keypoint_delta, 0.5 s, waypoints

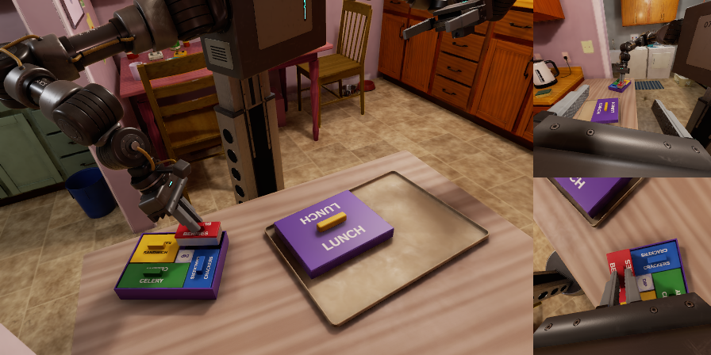R -208 472 494, 40 91 -3, -8 0 -100, 11. L 333 214 771, -90 12 -43, -38 29 88, 110. Camera 562, -7 60 80, 99 12 0

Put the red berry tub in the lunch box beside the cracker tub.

R499512501501499489502499511 L500500500
